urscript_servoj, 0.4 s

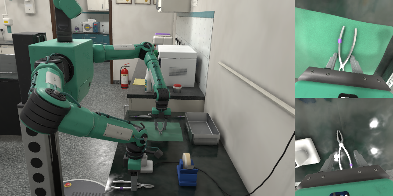R joints 93 71 -126 119 74 -61 -129, 431 -384 787, -1 0 -100, 0 -100 0, 65. L joints 93 29 -125 101 86 -56 -18, 541 146 776, -1 0 -100, 100 0 -1, 44. Torso joints 626. Base. Camera 495 -1203 1421, -3 95 -32, 100 4 3
servoj([1.6183, 1.2438, -2.1911, 2.0724, 1.2912, -1.0658, -2.2519]) # right
rq_move(104) # right
servoj([1.6234, 0.5127, -2.1892, 1.7644, 1.5011, -0.9833, -0.3115]) # left
rq_move(153) # left
set_torso([0.626])
set_base([0.000, 0.000, 0.0000])

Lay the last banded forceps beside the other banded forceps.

servoj([1.6060, 1.2356, -2.1927, 2.0635, 1.2843, -1.0539, -2.2479]) # right
set_base([0.000, 0.000, -0.0002])
